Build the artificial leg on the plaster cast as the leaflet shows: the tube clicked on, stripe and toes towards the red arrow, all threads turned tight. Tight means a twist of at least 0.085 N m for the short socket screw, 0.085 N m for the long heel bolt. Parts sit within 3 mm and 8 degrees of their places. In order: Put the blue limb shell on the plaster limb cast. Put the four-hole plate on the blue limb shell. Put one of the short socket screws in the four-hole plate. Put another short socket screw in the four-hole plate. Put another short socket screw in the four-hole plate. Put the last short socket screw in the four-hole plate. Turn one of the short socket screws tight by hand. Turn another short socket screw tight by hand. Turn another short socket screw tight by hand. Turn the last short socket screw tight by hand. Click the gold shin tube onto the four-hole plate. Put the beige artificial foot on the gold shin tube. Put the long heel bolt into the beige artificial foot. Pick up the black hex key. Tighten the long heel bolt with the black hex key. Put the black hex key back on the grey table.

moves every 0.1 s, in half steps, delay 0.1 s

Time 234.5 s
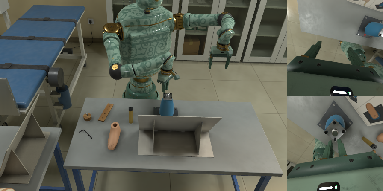C538 R534738565500600500441500419016e464699557 L611703575500600500400500503085e629656645

R498528501
R500518500
R501506502500500500483
hold
R498498501
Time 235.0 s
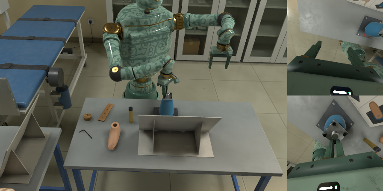C538 R534743565500600500441500419008e463703559 L611703575500600500400500503085e629656645

hold
R498498501500506500500
R500498500500532500500
R500498500500562500500
R500498500499592498500e496478491
R500498500499610498500
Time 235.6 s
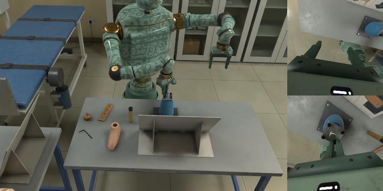C538 R534743565500600501419500441008e463701558 L611703575500600500400500503085e629656645

R500498500500618500500
R500496500500620500500e498468489
R500496500500622500500
R500496500500620500500
R500498500499620498500
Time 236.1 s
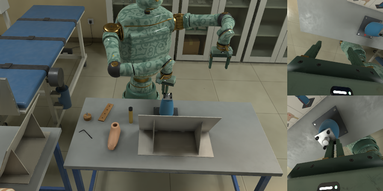C538 R534743565500600500409500542008e462694556 L611703575500600500400500503085e629656645

R501498502499622498500e498472494
R500496500501620497500
R500496500502620499500
R502496499502622499500
R503496501499622498500
